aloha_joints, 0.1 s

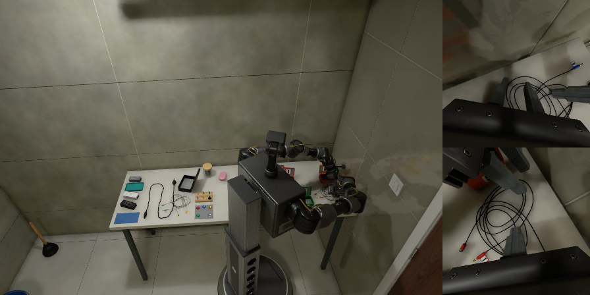R joints 77 3 -103 59 -45 -8 -85, 656 26 815, 30 34 -89, 75 -66 0, 0. L joints 80 4 -117 33 -34 28 -103, 743 80 835, 25 -45 -86, -87 -48 0, 34. Torso joints 754. Base. Camera -630 -816 2318, 35 71 -61, 88 -47 -4
[1.396, 0.067, -2.042, 0.579, -0.592, 0.481, -1.804, 0.31, 1.336, 0.046, -1.790, 1.024, -0.786, -0.137, -1.478, 0.00, 0.754, 0.000, 0.000, 0.000]

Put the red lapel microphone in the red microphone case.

[1.368, 0.031, -2.075, 0.497, -0.570, 0.530, -1.811, 0.31, 1.336, 0.045, -1.790, 1.022, -0.786, -0.137, -1.479, 0.00, 0.754, 0.000, 0.000, 0.000]
